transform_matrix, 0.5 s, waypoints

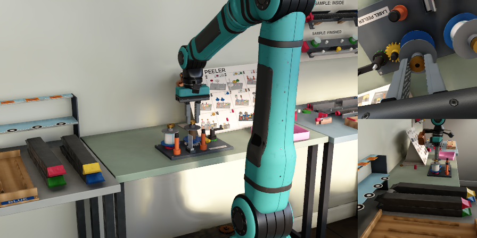R 505 109 98, 0 0 -100, -18 98 0, 21. Camera -1041 406 568, 95 -15 -28, -16 -99 -1
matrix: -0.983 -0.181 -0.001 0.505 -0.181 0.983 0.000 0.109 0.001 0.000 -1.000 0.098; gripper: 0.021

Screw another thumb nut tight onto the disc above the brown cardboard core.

matrix: -0.516 0.856 0.001 0.506 0.856 0.516 -0.002 0.110 -0.002 0.000 -1.000 0.098; gripper: 0.013
